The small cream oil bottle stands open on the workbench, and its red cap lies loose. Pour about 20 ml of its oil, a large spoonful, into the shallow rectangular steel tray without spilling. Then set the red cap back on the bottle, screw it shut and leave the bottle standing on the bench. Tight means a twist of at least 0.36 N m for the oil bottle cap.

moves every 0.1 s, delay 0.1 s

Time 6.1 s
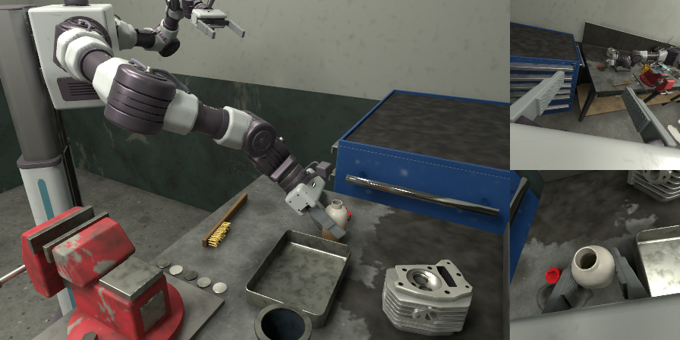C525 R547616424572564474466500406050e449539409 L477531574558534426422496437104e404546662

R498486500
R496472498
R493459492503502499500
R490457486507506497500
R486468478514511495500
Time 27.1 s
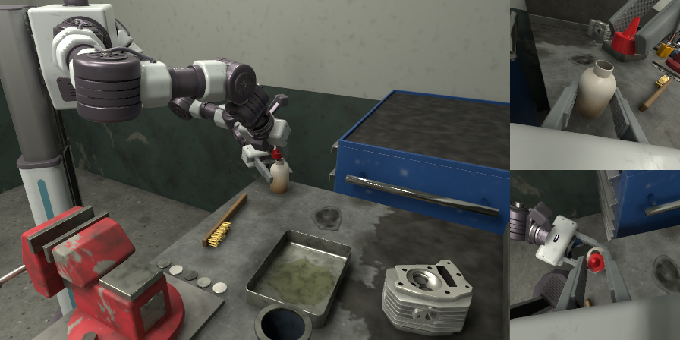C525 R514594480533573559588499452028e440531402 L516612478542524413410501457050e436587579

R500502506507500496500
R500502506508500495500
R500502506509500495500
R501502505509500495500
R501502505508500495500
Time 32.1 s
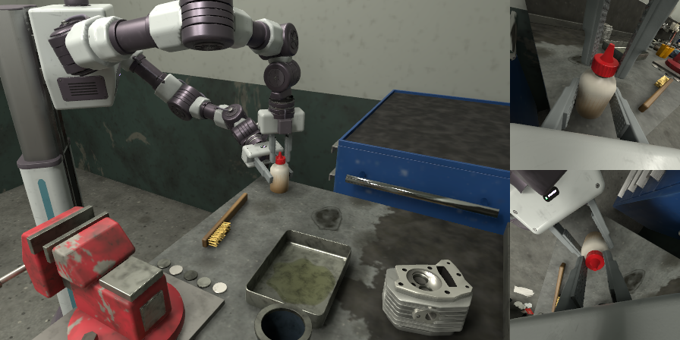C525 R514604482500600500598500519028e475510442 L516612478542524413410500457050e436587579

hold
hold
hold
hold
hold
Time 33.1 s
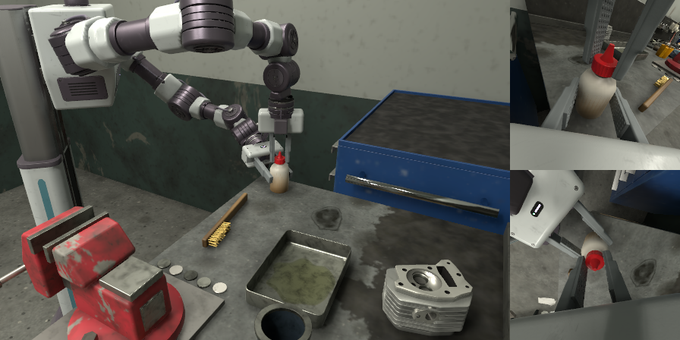C525 R514604482500600500599500486028e475511441 L516612478542524413410500457050e436587579

R498503500500556500500
R498502500500555501500
R498502501500555501500
R498501501500555500500
R498501501500555500500
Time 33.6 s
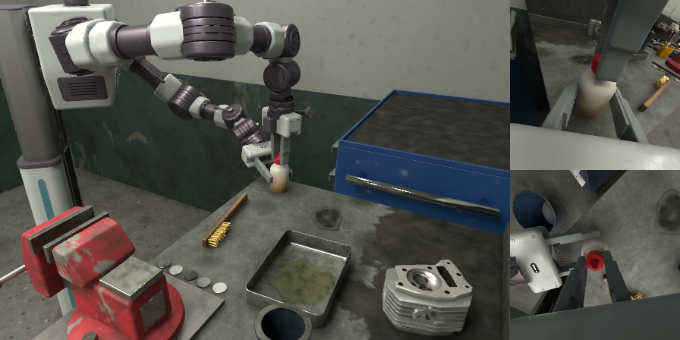C525 R514604482500600500547500411028e475515441 L516612478542524413410500457050e436587579

R498501501500556501500
R498501501500555501500
R498500501500556500500
R498500501500555500500
R498500501500555500500
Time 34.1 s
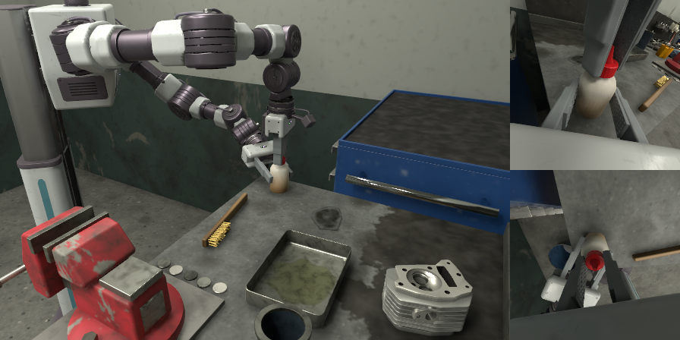C525 R514604482501600500455500411028e475519440 L516612478542524413410500457050e436587579

R498500501501556501500
R498499501501556500500
R498499501500555500500
R498500501500555500500
R498500501500555501500
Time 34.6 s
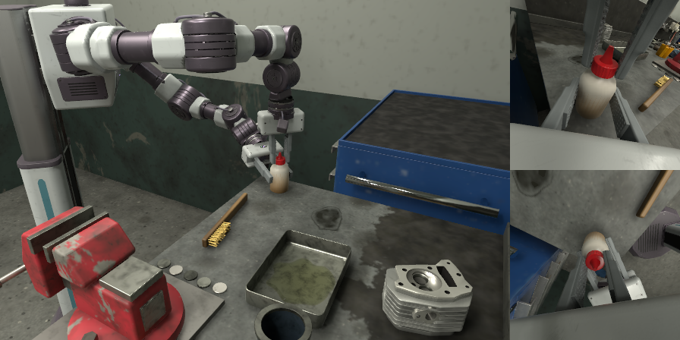C525 R514604482500600499401500485028e475521440 L516612478542524413410500457050e436587579

R498500501501554500500
R498499501501555500500
R498500501501555500500
R498500501500555500500
R498500501500554500500
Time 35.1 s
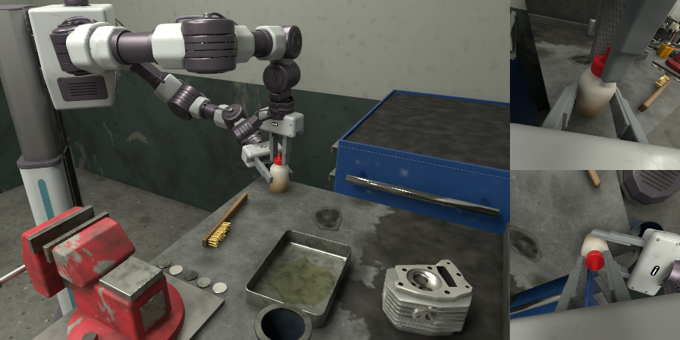C525 R514604482500600500430500571028e475521440 L516612478542524413410500457050e436587579

R499500501500555500500
R499501501501555500500
R499501501501555500500
R498501501500542500500
R499501501500522500500
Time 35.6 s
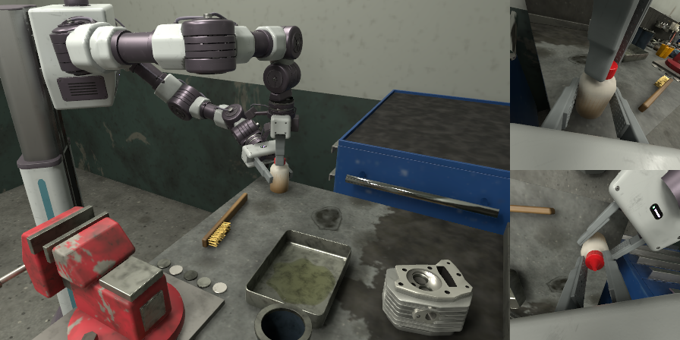C525 R514604482500600500516500599028e475521440 L516612478542524413410500457050e436587579

hold
hold
R499499501500500500511
hold
R499499501500496500500e500496500
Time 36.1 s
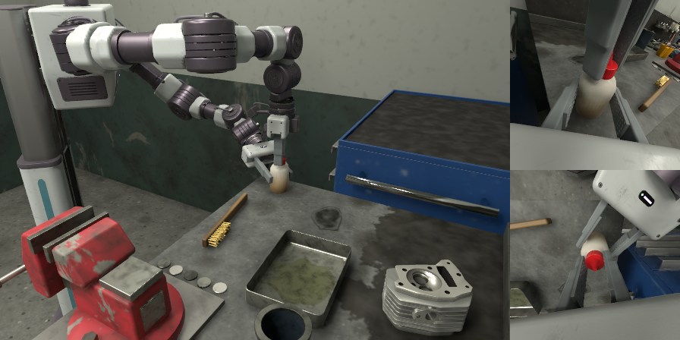C525 R514604482499600500527500596030e476521440 L516612478542524413410500457050e436587579

R498499501500477499500e500483504
R498499501500457499500e499471506
R498498501500446500500e499475506
R499498500500444500500
R499498500500444500500e500491504
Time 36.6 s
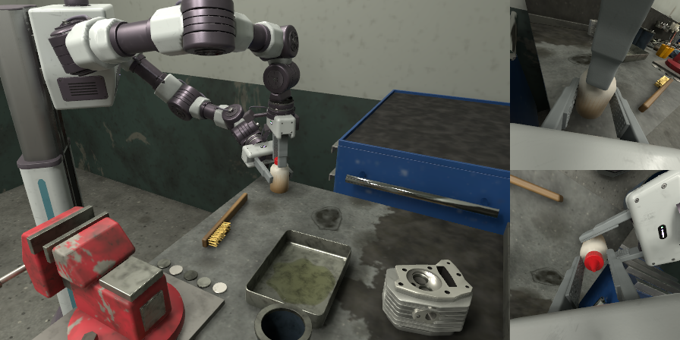C525 R514605482500600500470500595039e475512442 L516612478542524413410500457050e436587579

R499499500500444500500
R499499501500443500500
R498499501500447500500
R498499501500466500500
R499499501500485500500
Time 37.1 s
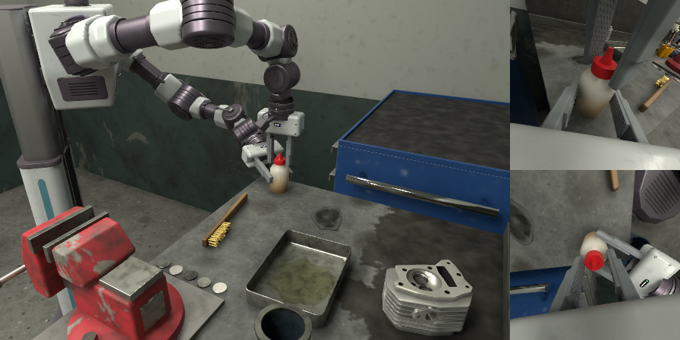C525 R514604482500600500405500533039e475509443 L516612477542524413410500457050e436587579

R499499500
R499499500500500500461
hold
hold
hold
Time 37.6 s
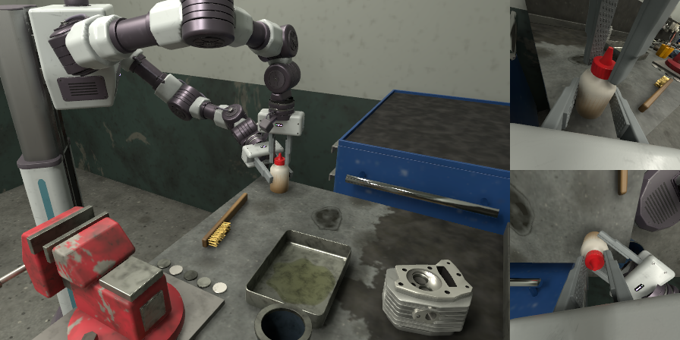C525 R514605482499600500404499527029e475509443 L516612477542524413410500457050e436587579

hold
hold
hold
hold
R498499501500509500500
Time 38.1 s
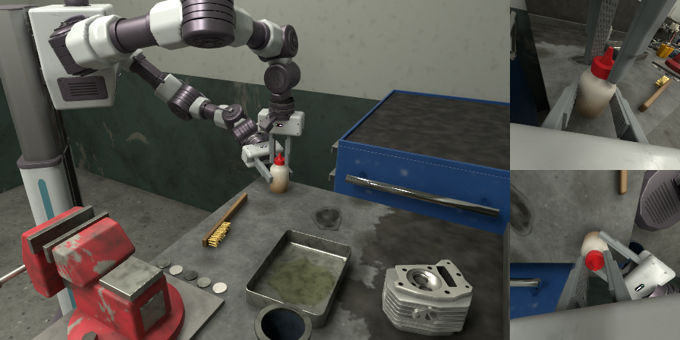C525 R514605482500600500404500527028e475509443 L516612477542524413410500457050e436587579

R498499501500524500500
R498500501500536500500
R498500501500541500500
R498501501500538500500
R498501501500530500500
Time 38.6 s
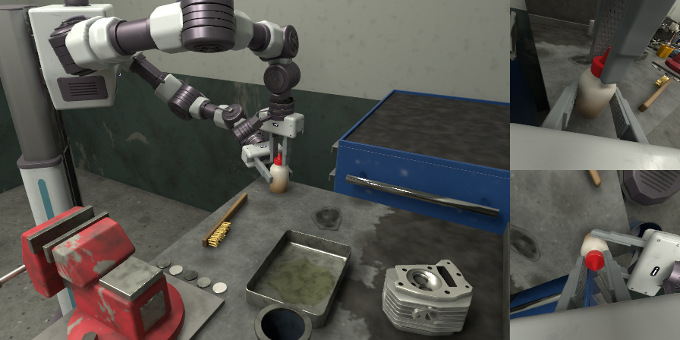C525 R514605482500600500428500569028e475511442 L516612478542524412410500457050e436587579

R498501501500522500500
R498501501500520500500
R498501501500520500500
R498501501500521500500
R498501501500517500500
